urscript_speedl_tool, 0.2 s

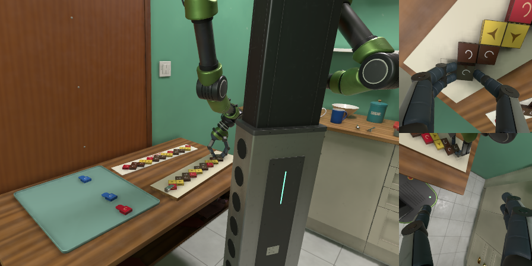R 333 326 1127, -17 83 53, 26 -48 84, 126, tips 0 -75 146, 12 74 147, -12 74 147. L 124 537 1280, 0 100 0, -99 0 -16, 28, tips 0 23 145, 12 -23 146, -12 -23 146. Base. Camera 570, 1 31 95, 100 -5 0

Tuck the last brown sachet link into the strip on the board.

speedl(in_tool([0.000, 0.000, 0.000, 0.00, 0.00, 0.00]), a=5) # right
rq_move(0) # right
set_thumb([0.000, 0.000, 0.000]) # right
set_index([0.000, 0.000, 0.000]) # right
set_middle([0.000, 0.000, 0.000]) # right
speedl(in_tool([0.006, 0.001, 0.000, 0.00, 0.00, 0.00]), a=5) # left
rq_move(227) # left
set_thumb([0.000, 0.004, 0.007]) # left
set_index([0.000, 0.005, -0.001]) # left
set_middle([0.000, 0.005, -0.001]) # left
set_base([0.000, 0.000, 0.00])
